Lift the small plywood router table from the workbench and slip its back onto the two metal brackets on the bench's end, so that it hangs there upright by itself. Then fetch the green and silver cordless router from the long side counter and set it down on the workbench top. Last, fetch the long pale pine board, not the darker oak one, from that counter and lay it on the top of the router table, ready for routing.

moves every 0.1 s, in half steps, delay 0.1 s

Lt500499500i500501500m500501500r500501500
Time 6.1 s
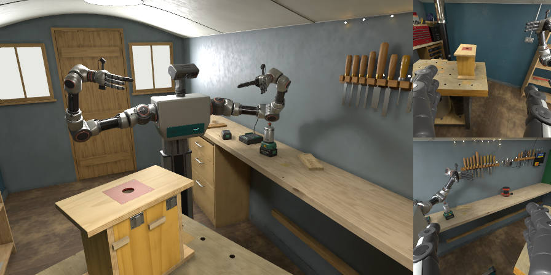C518 R398536599599517499499500400126t500425645i523574647m500574647r477574647e321605620 L557550632432518429428502570126t500576645i523426647m500426647r477426647e607606722

R500502500 L498498500510502501500t500494500i500506500m500506500r500506500
R500504498501502496500 L494498499524504504500t500488500i500512500m500512500r500512500
R499506494503504494500 L490496497534506503500t500488500i500512500m500512500r500512500
R499508492503504496500 L488496496538506504500t500490500i500511500m500511500r500511500
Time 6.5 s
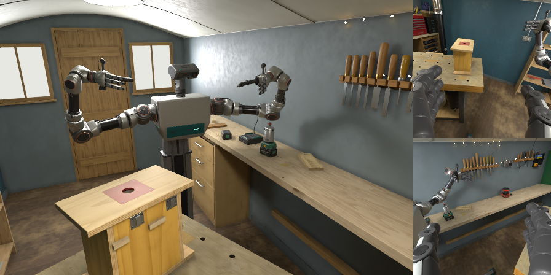C518 R399537599599515498498500400126t500425645i523574647m500574647r477574647e321606620 L556550632430525433430492571115t500568645i523435647m500435647r477435647e607603719

R499508494503504496500 L486496498538506504500t500493500i500511500m500511500r500511500
R497508495503504496500 L486496500538504506500t500494500i500511500m500511500r500511500
R497506495503504494500 L484494500536504505500t500494500i500511500m500511500r500511500
R497506495503504494500 L482494499536506503500t500493500i500511500m500511500r500511500
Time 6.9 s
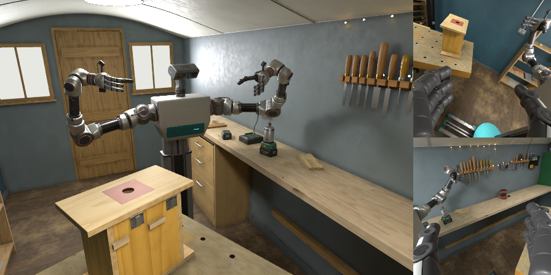C518 R398538597599512495495503400126t500425645i523574647m500574647r477574647e323611618 L553549632426540445433469568094t500559646i523448647m500448647r477448647e606595711

R495508493503504496500 L478494499538506504500t500492499i500511500m500511500r500511500
R493510493503506496500 L476494498538506506500t500491499i500511500m500511500r500511500
R493510495503506496500 L474492500536506505500t500491500i500511500m500511500r500511500
R493508495503504496500 L473492502536506505500t500490500i500505500m500505500r500505500
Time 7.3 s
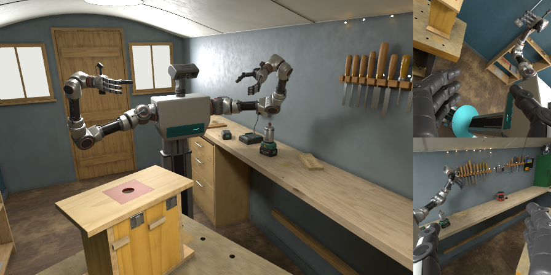C518 R397540596599508491491505401126t500425645i523574647m500574647r477574647e325615617 L548548632422550462438449560073t500551645i523460647m500460647r477460647e603588702

R493508495503504496500 L471492504535506507500t500490500i500505500m500505500r500505500
R491510493503504494500 L469492503535506507500t500490500
R489510492503504494500 L465492501536506505500t500490500
R489510492503504496500 L464492501537506508500t500495499i500505499m500505499r500505499
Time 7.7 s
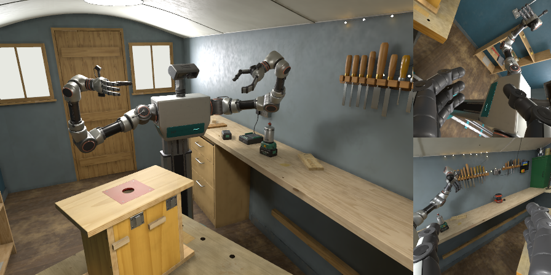C518 R395542594599505488488507401126t500425645i523574647m500574647r477574647e327620617 L542546633418554480443431546057t500541645i523466647m500466647r477466647e599583694

R489510492503504496500 L461492504537506508500t500498500i500501500m500501500r500501500
R489512490503506496500 L459490506535504507500t500497500i500501500m500501500r500501500e484486473
R487514490505506497500 L457490506535504507500t500498500i500498500m500498500r500498500e485488478
R487514490505504495500 L455490505535506509500i500499500m500499500r500499500
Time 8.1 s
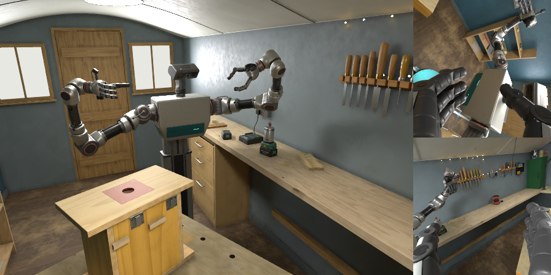C518 R393545592599502485484510402126t500425645i523574647m500574647r477574647e329624617 L533544634415552498449418527050t500536645i523468647m500468647r477468647e595580686

R486514488505504495500 L453490505535506509500
R486516488505506497500 L451490505537504510500
R486518488505506497500 L448490506537504510500
R486518488505506495500 L446490508535504511500
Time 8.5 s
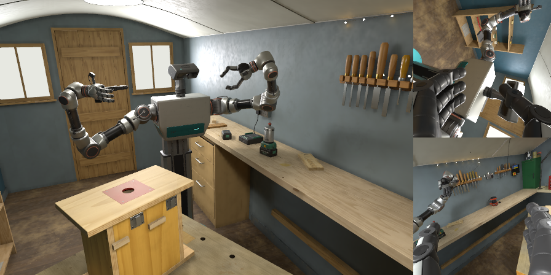C518 R389548589598499481481514403126t500425645i523574647m500574647r477574647e331629617 L522542636412545514455411504050t500535645i523467647m500467647r477467647e591579680

R488518486505506495500 L444490510535504511500
R488520484505506497500 L442490508537504512500
R487524482507506497500 L438492507537502512500
R487528480507506495500 L436492509534502513500
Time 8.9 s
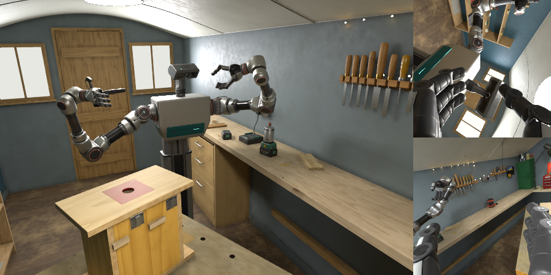C518 R387552586597497477478519404126t500425645i523574647m500574647r477574647e333635618 L509539638409532528462409481050t500535645i523467647m500467647r477467647e588581674

R489530478507506495500 L434492508534502513500
R491532476507506497500 L432492508534500513500e490522484
R494536473509508497500 L428494507534498515500e492524487
R496540471511508496500 L426496507534498517500
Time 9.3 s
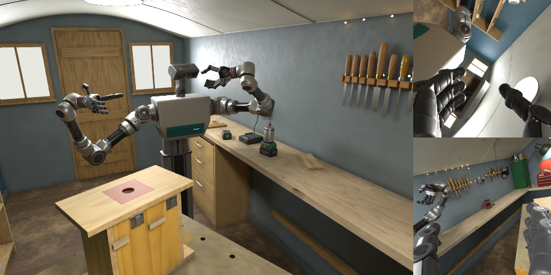C518 R384559581596495472474524407126t500425645i523574647m500574647r477574647e336641620 L494537640407515534470414458050t500535645i523467647m500467647r477467647e585585670

R499548467511508496500 L424498507534496517500
R506556460511508496500 L422502505534494517500
R515564454513510496500 L423506501532490519500
R524574447517510496500 L426512495527488520500
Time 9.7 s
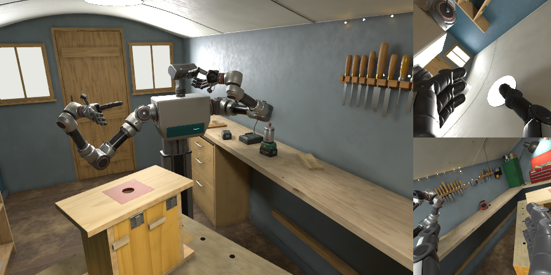C518 R385570573594494466469533411126t500425645i523574647m500574647r477574647e340649623 L477536641406494533482425436050t500535645i523467647m500467647r477467647e582593665

R533578444517510496500 L435516490521484521500
R539580443517510496500 L446522486515480518500
R547580444516508498500 L459526480510476516500
R553576445518508499500 L471528475506474515500
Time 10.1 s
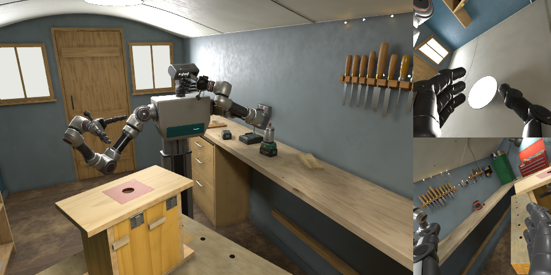C518 R392587560591496458465545418126t500425645i523574647m500574647r477574647e346659628 L463540638405477519501434425050t500535645i523467647m500467647r477467647e577604661

R557574446518508499500 L484530473500472514500
R560572448516506500500 L491532468496470514500
R562570451516506500500 L497532463494468511500
R562566451516506500500 L504532462492468511500
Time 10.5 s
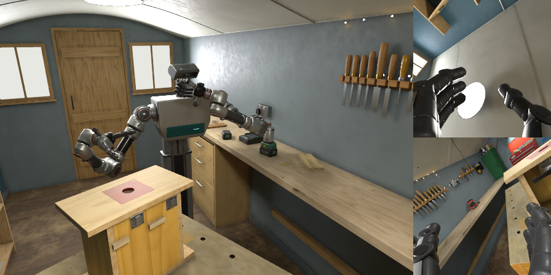C518 R405604549589501454461555426126t500425645i523574647m500574647r477574647e353665630 L460546632406466498524435428050t500535645i523467647m500467647r477467647e575615662

R559560454516506502500e532512491 L508532461490466511500
R557554458516506502500 L510530459489464508500
R554546462516504500500 L512526461489466508500
R550542465514504502500 L512524461489466508500
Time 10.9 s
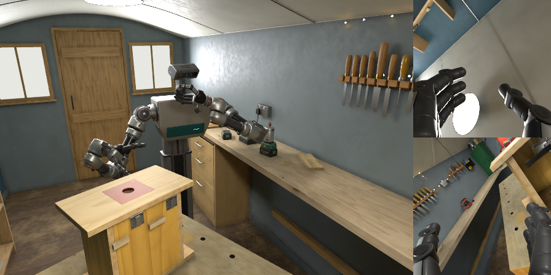C518 R418617539587507451458563435126t500425645i523574647m500574647r477574647e360668629 L462553622412459478546433442050t500535645i523467647m500467647r477467647e574626665

R543536468512504502500 L512522461489466508500
R541534472514502502500 L512518461489466508500
R538530473512502502500 L512516461489464508500
R534524475512502502500 L510516461489464508500
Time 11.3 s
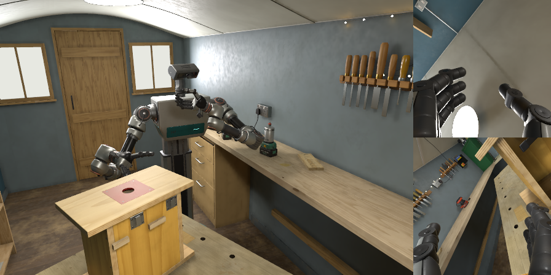C518 R428625532586513451457569442126t500425645i523574647m500574647r477574647e364668625 L465557613423450460563432463050t500535645i523467647m500467647r477467647e569636666

R530522478512502502500 L508514463488466510500
R528520478512502502500e519496483 L507510465490466511500
R525516480512502502500e519496483 L506508462490466511500e434554498
R523512483512502502500 L506506462490466513500e419558498
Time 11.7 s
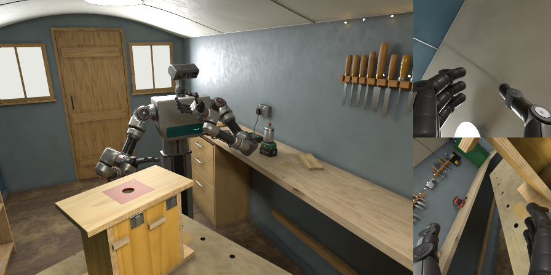C518 R434630527585518451455574449126t500425645i523574647m500574647r477574647e368667622 L467559605439441446575435487050t500535645i523467647m500467647r477467647e560646666

R514510488508502501500 L504504474493474509500e437542501
L500502490e471518502
R502500500 Le494504501
hold
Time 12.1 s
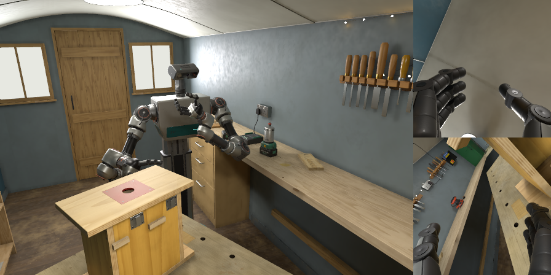C518 R437631525585521451454576453126t500425645i523574647m500574647r477574647e370666619 L468560600451436441579438501050t500535645i523467647m500467647r477467647e548655666

hold
B503500496
B510500486
B519500472
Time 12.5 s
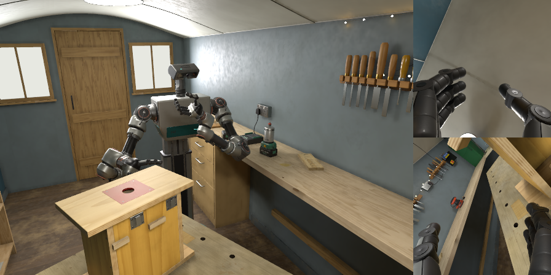C518 R436631524584521451454575453126t500425645i523574647m500574647r477574647e370666619 L467560600450436442579438500050t500535645i523467647m500467647r477467647e548655666

B529501458
B537502447
B544503438
L501502496 B548505431
